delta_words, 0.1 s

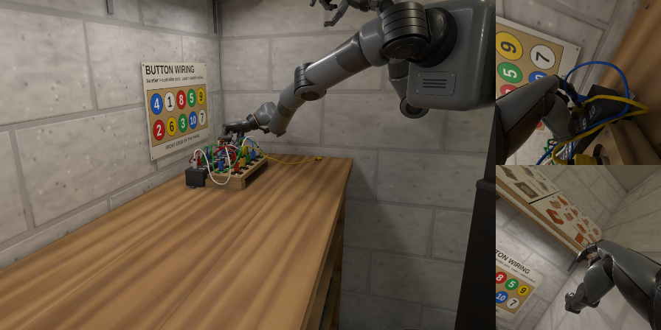R 252 -175 1301, -75 57 33, -53 -82 22, 43, tips 17 6 119, 27 87 120, 6 44 75, -13 40 67. L -96 300 1330, -44 79 -42, 88 29 -37, 0, tips 11 -37 108, 25 -56 111, 6 -45 63, -14 -43 56. Base. Camera 1226, -1 27 96, 100 2 0

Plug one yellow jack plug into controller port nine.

R away 1 open 1t500500500i500500499m500500500r500500500 L right 3 away 2 tipright 1t508486492i499518488m500500500r500500500 B500500500
